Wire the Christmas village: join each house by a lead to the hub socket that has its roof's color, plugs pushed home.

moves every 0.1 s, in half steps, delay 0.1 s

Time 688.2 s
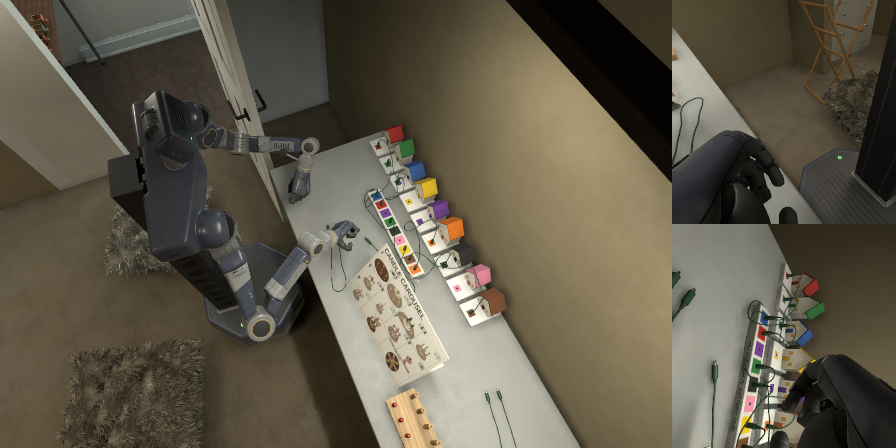C564 R507855404562577484524500597012t518528606i517566608m506544574r490540566l479539559e425836327 L443883470453588496493501600011t517472606i518435608m506457575r490460566l478461560e397848514

B515511437
B516512431
B517513427
B518514424
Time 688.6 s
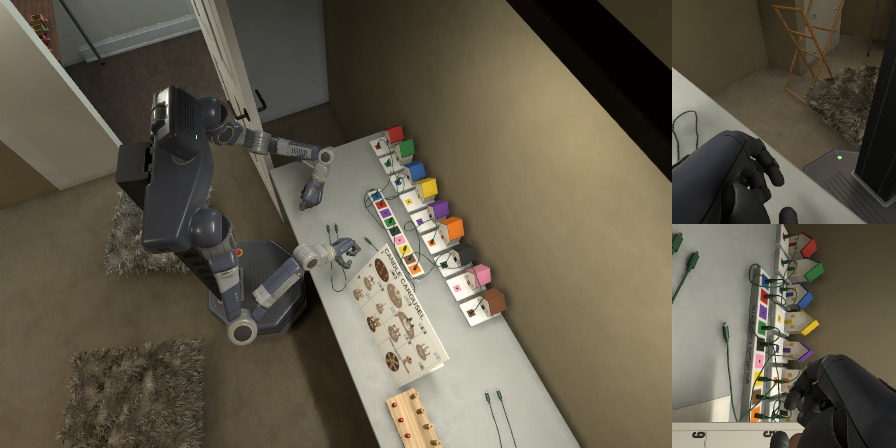C564 R506855384558577472543500590012t518528606i517566608m506544574r490540566l479539559e410836325 L456883462453588506513501599011t517472606i518435608m506457575r490460566l478461560e421848514

B519514422
B519513421
B518513421
B518513423
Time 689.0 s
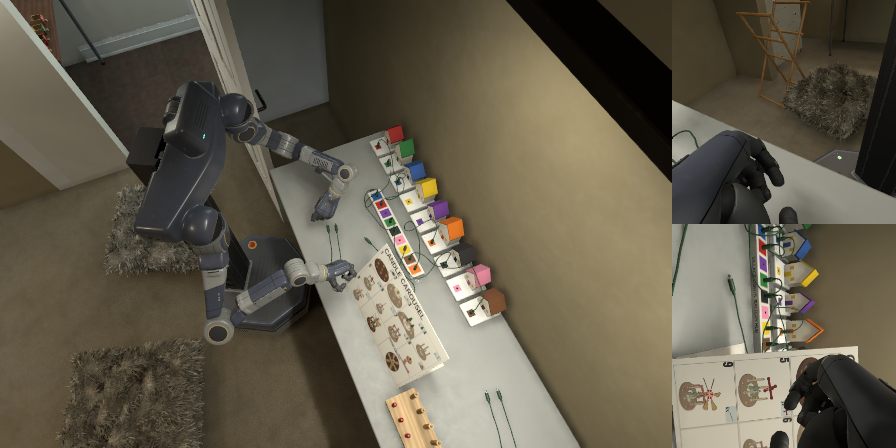C564 R500855362549577459563500577012t518528606i517566608m506544574r490540566l479539559e392836327 L470883449456588517536501593011t517472606i518435608m506457575r490460566l478461560e448848507

B517513427
B516512432
L498502502 B515511437
B513510444
